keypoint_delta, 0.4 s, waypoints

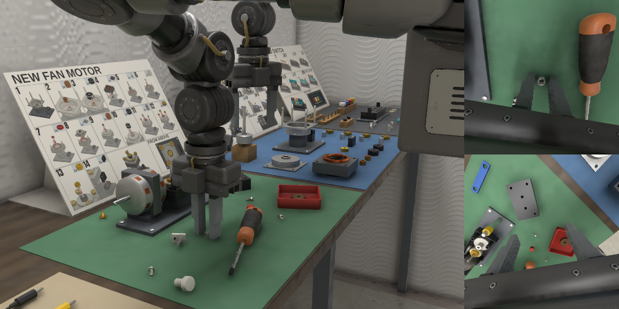R 43 193 980, 0 100 0, 92 0 39, 72. L -44 331 735, 0 100 0, 82 0 -57, 21. Base. Camera 345, 0 26 96, 100 1 0

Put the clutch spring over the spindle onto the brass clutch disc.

R500500500 L499498501490501507511501492 B500500500
